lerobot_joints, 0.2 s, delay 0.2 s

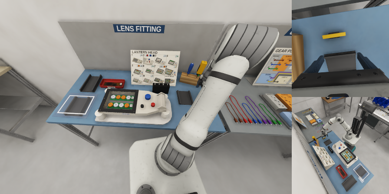R joints 42 27 105 0 48 -118, 447 -344 79, 0 0 -100, -97 24 0, 104. Torso joints 480. Base. Head -8 51. Camera -1 139 641, 62 -9 -78, -14 -99 0
{"j1.pos": 41.8, "j2.pos": 27.5, "j3.pos": 104.7, "j4.pos": 0.2, "j5.pos": 47.7, "j6.pos": -117.8, "grip.pos": 94, "t1.pos": 480.0, "forward.pos": 0.0, "left.pos": 0.0, "turn_left.pos": 0.0, "pan.pos": -8.1, "tilt.pos": 51.0}

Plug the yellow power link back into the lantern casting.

{"j1.pos": 45.9, "j2.pos": 36.5, "j3.pos": 96.9, "j4.pos": -0.3, "j5.pos": 46.2, "j6.pos": -124.1, "grip.pos": 94, "t1.pos": 480.0, "forward.pos": 0.1, "left.pos": 0.1, "turn_left.pos": 0.0, "pan.pos": -8.0, "tilt.pos": 51.0}
